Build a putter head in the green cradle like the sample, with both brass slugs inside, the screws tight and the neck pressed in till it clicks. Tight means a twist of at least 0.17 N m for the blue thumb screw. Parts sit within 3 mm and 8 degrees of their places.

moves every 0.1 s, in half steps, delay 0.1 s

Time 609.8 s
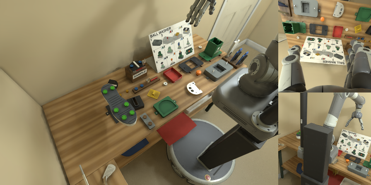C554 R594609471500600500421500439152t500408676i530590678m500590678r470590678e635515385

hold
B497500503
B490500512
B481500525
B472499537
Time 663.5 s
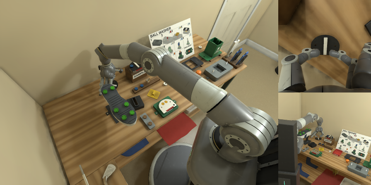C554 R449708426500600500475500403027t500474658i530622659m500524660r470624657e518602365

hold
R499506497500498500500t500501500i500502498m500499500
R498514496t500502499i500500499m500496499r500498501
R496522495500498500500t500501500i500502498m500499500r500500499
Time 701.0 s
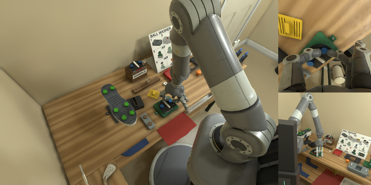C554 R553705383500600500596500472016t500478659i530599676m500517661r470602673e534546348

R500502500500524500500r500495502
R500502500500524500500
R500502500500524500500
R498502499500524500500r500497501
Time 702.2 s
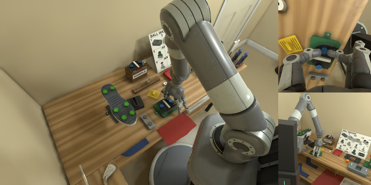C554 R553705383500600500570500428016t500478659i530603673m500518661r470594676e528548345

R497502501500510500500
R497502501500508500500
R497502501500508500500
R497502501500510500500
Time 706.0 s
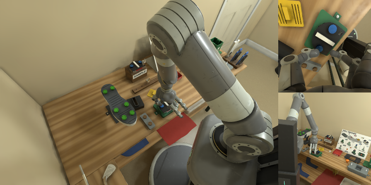C554 R541702371508600496589491456031t500472657i530624657m500526660r470616665e520546330

hold
R501510503r500505496
R503520507r500505496
R508516517r500505496
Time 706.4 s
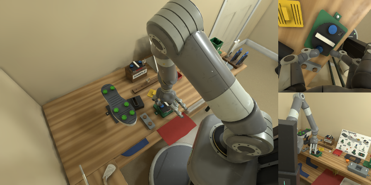C554 R541704372508600496589492456030t500473656i530624657m500526660r470620661e520547332

R517510522498500499500t500499502r500504496
R527508510498500499500t500498503r500503497
R530508493
R525508475t500496504
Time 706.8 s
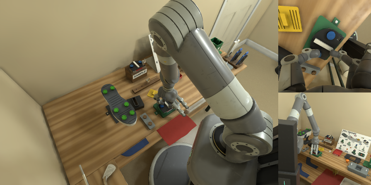C554 R545704374507600496589492456029t500474655i530624657m500526660r470624657e523547336

R510508464t500496505
R490508463
R471508470
R462508489t500494505
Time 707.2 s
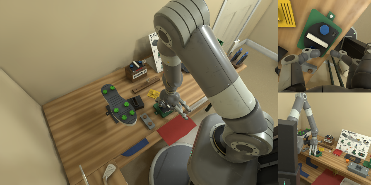C554 R544704367507600497589492455027t500476656i530624657m500526660r470624657e523545333

R464508508t500493506
R477508526t500492506
R492508535t500491506
R512510533t500491506
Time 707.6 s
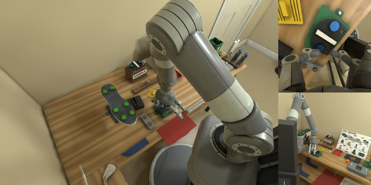C554 R539704371507600496589492456028t500475657i530624657m500526660r470624657e519547331

R527510524t500491506
R538510507t500491506
R537510490
R527512472t500495505
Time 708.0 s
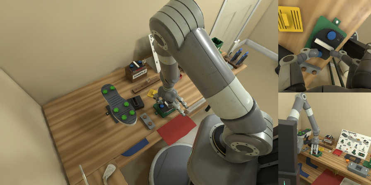C554 R545704374506600497589493456035t500468659i530624657m500526660r470624657e523546336

R514514462t500498504
R494514461t500500504
R474514465t500500504
R465514485t500499504
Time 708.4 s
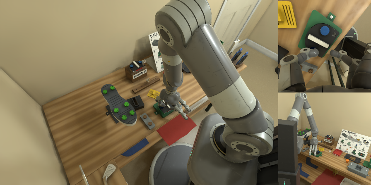C554 R544704368506600497589493455031t500472658i530624657m500526660r470624657e523545333

R465514504
R476512520
R488512530
R509510531t500491506
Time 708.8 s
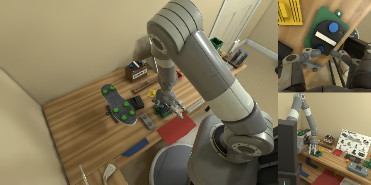C554 R540704371507600496589492456026t500477657i530624657m500526660r470624657e519547332

R524510526t500489506
R532510508t500489506
R534510490t500490505
R526512474t500492505
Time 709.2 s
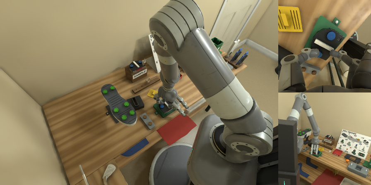C554 R545704374506600497589493456033t500470658i530624657m500526660r470624657e523547336

R513514463
R492514460t500497504
R473514464t500498504
R463514484t500497504
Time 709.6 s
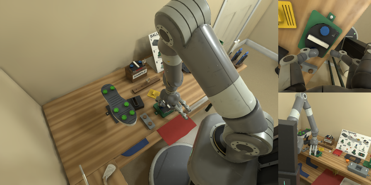C554 R544704368506600497589493455032t500471658i530624657m500526660r470625657e523545334

R465514504
R476512520t500495505
R488512530t500493506
R507512530t500491506
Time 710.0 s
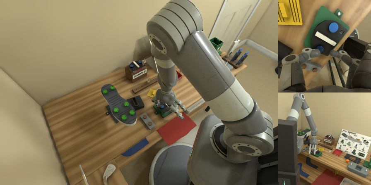C554 R540705371507600497589492455027t500476657i530624657m500526660r470625657e519548332

R525510525
R535510508t500490506e515504528
R537512490t500492505
R526512474
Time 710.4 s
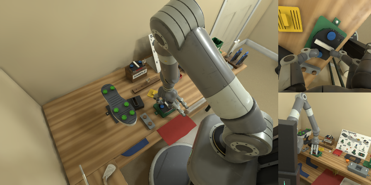C554 R545704374506600497589493456034t500469658i530624657m500526660r470625657e524546337

R511512462
R492514460t500498504
R474514465t500499504
R465514485t500498504
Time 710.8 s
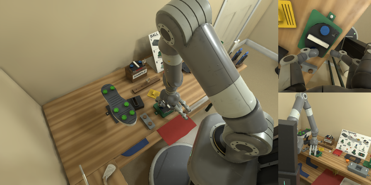C554 R544704368506600497589493455031t500472658i530624657m500526660r470625657e524545334

R465512504
R476512520t500494504
R489510533
R508510533t500491505
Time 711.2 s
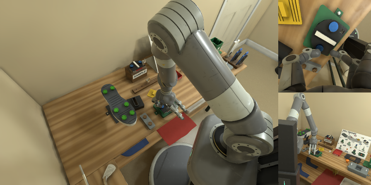C554 R540705371507600496589492456027t500476657i530624657m500526660r470625657e520547332

R524510529t500490505
R536510510
R537510490t500493504
R528510473
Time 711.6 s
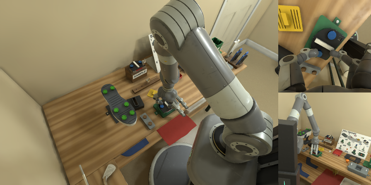C554 R544704373506600497590493456036t500467658i530624657m500526660r470625657e524546336

R518512464t500500503
R496514460t500502503
R478514467t500504502
R467514484t500504502
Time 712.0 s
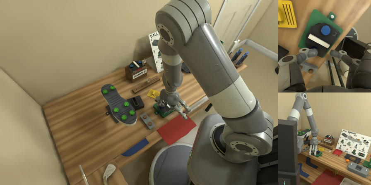C554 R544704368506600497589493455033t500470658i530624657m500526660r470625657e524545334

R466512502
R474506519t500499503
R484502533498498499500t500496504
R490502527503498507500t500494503
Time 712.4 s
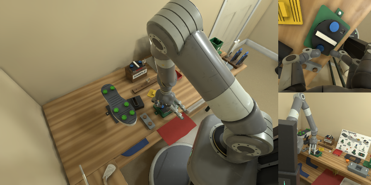C554 R539705371507600496589492456028t500475658i530624657m500526660r470625657e520547332

R492504514508500514500
Rt500494502
R500498500502500504500t500499500
Rt500501499
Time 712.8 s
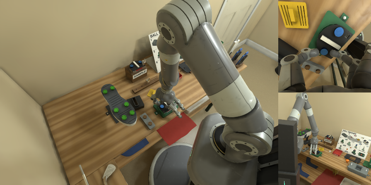C554 R538705373500600500590500456032t500471659i530624657m500526660r470625657e526544337

hold
Rt500501499
hold
hold
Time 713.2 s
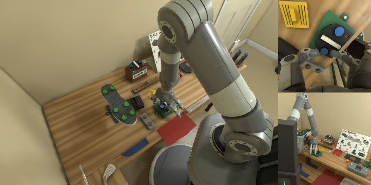C554 R538705373500600500590500456031t500472658i530624657m500526660r470625657e527544337

R501502498t500505500m500495500
hold
R501502498m500495500
Rt500503500m500495500
Rt500503500m500495500
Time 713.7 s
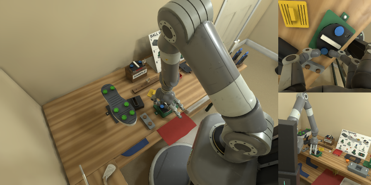C554 R538705373500600500590500456022t500476658i530624657m500521660r470625657e527544338

Rt500503499m500495500
Rt500499499m500495500
Rt500500499m500499499
Rt500507496i500497503m500489494r500497503
Rt500514493i500493506m500479487r500493506
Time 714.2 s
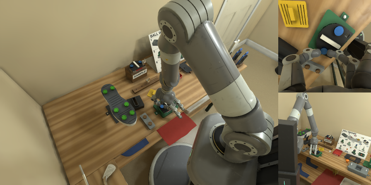C554 R538705373500600500590500456017t500477658i530624657m500517660r470624657e527544338

Rt500519489i500493506m500472481
Ri500492506r500492506
Rt500520489i500492506m500470480r500492506
Ri500492506r500492506
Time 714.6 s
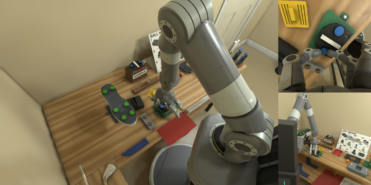C554 R538705373500600500590500456016t500478658i530615665m500517661r470615665e527544338

R501500498498502499500i500492505r500492505
R501502498498510499500i500492505m500470479r500492505
R500502500500518500500i500492505r500492505
R499502497500522500500i500492505r500492505
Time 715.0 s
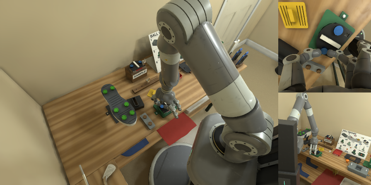C554 R538705373500600500586500450016t500478659i530605671m500517661r470605671e526545337

R499502497498524499500
R499502497498524499500
R499502497500524500500
R499502497500524500500
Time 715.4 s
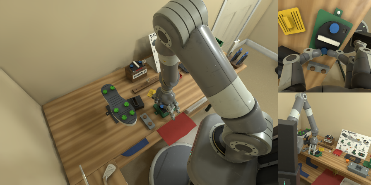C554 R538705373500600500576500435016t500478659i530599675m500517661r470600675e524546335

R499502497500524500500
R499502497500522500500
R498502499498522499500
R498502499498524499500
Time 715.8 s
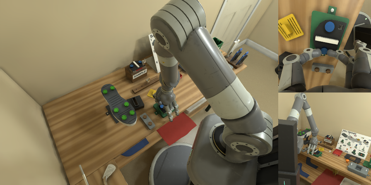C554 R538705373500600500564500423016t500478659i530599675m500517661r470600675e521547334

R499502497500524500500
R499502497500524500500
R499502497500524500500
R498502499500518500500
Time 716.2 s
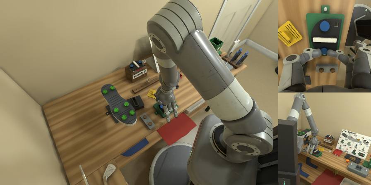C554 R538705373500600500550500414016t500478659i530599675m500517661r470600675e520547332

R500500500500498500500
hold
hold
hold
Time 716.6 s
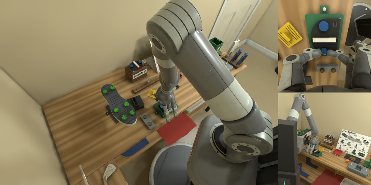C554 R538705373500600500551500414016t500478659i530599675m500517661r470600675e520547332

hold
R500500500500508500500
R500500500500516500500
R500500500500518500500
R499500497498518499500
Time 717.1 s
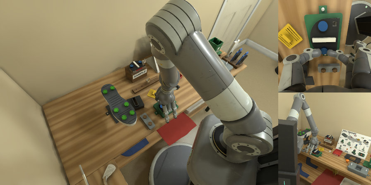C554 R538705373500600501545501411016t500478659i530599675m500517661r470600675e519548331

R500500500500500500500m500470478
hold
hold
hold
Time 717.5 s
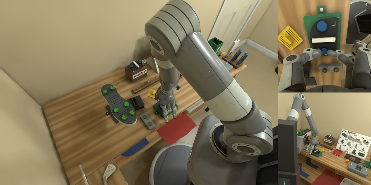C554 R538705373500600501544501410016t500478659i530599675m500517661r470600675e519548331

hold
Rt500517490m500472480
Rt500508496m500486492
Rt500499500m500500501
Rt500498500m500502500
Rt500497500m500504500
Rt500495500m500505500
Ri500512492m500507499r500512493
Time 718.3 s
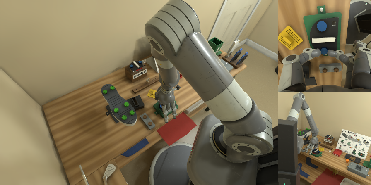C554 R538705373500600501544501410022t500475659i530599675m500520661r470600675e519548331

Rt500497499i500519488m500505499r500515491
Rt500499499i500519487m500503499r500514491
Ri500513490r500509493
Rr500506495
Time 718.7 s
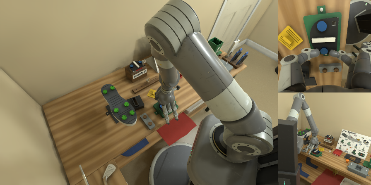C554 R538705373500600501544501410029t500473658i530618663m500525660r470615665e519548331

R500488500i500505496r500505496
R500472500500498500500i500503497
R491464518500484500500i500505496r500505496
R479464546500464500500i500505496r500505496
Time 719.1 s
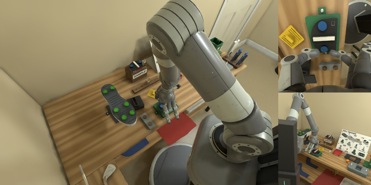C554 R537700374500600501549501413029t500473658i530619662m500525660r470619662e520545328

R468472572500444500500i500505496r500505495
R461478582500428500500i500504496
R461482582500420500500r500505496
R462482580500418500500i500502498r500503497
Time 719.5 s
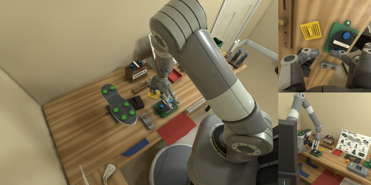C554 R529694391500600500586500449029t500473658i530622660m500525660r470621661e522545333

R463482578500420500500i500505496r500505496
R464484577500420500500r500502498
R465486579500420500500i500502498
R464488581500422500500
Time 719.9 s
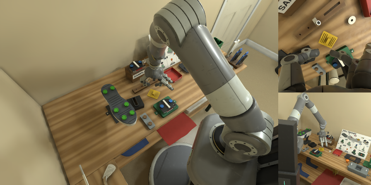C554 R521691409501600500599499510029t500473658i530625656m500525660r470625657e525549342

R469494580501428503500
R475502574501440503500
R485512554502462501500
R493518531502482501500
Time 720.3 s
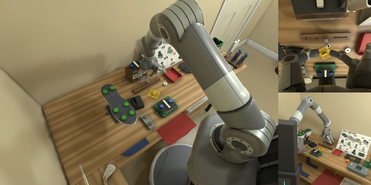C554 R515691425501600500584500554029t500473658i530625657m500525660r470625657e528556353

R495514511502494501500
R501506503
hold
hold
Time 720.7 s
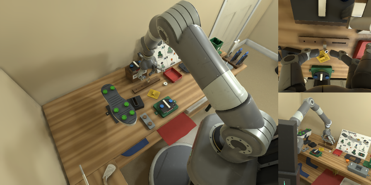C554 R515693427500600500583500556029t500473658i530625657m500525660r470625657e528558354

hold
R500506500t500501500m500499500
R502512501t500503499i500498502m500495498r500498502
R502522501t500502500i500500499m500498500r500500501
R502530501499498502500t500503499i500498502m500495498r500498502
